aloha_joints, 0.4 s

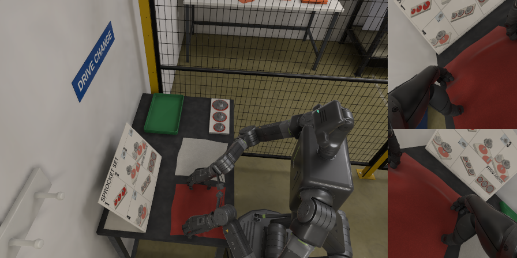R joints 52 10 -65 99 19 -89 57, 473 52 865, 2 1 -100, 98 20 2, 70, tips 15 2 124, 21 84 125, 4 90 125, -12 88 122, -27 89 109. L joints 25 48 -32 125 23 -89 56, 433 257 865, 2 1 -100, -98 -21 -2, 71, tips 15 -2 124, 21 -85 125, 4 -91 125, -12 -87 122, -28 -74 109. Torso joints 294. Base. Camera 335 728 2073, 16 -65 -75, -97 -26 1
[0.433, 0.832, -0.563, 2.190, 0.398, -1.554, 0.983, 0.74, 0.015, -0.002, 0.124, 0.021, -0.085, 0.125, 0.004, -0.091, 0.125, -0.012, -0.087, 0.122, -0.028, -0.074, 0.109, 0.911, 0.170, -1.133, 1.736, 0.325, -1.556, 0.993, 0.73, 0.015, 0.002, 0.124, 0.021, 0.084, 0.125, 0.004, 0.090, 0.125, -0.012, 0.088, 0.122, -0.027, 0.089, 0.109, 0.294, 0.000, 0.000, 0.000]

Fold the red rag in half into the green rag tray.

[0.430, 0.834, -0.563, 2.188, 0.397, -1.551, 0.982, 0.54, 0.015, -0.004, 0.125, 0.021, -0.065, 0.125, 0.004, -0.073, 0.125, -0.012, -0.067, 0.122, -0.028, -0.064, 0.109, 0.909, 0.171, -1.136, 1.735, 0.321, -1.552, 0.994, 0.56, 0.015, 0.002, 0.124, 0.021, 0.064, 0.125, 0.004, 0.072, 0.125, -0.012, 0.068, 0.122, -0.027, 0.068, 0.109, 0.294, 0.000, 0.000, 0.000]
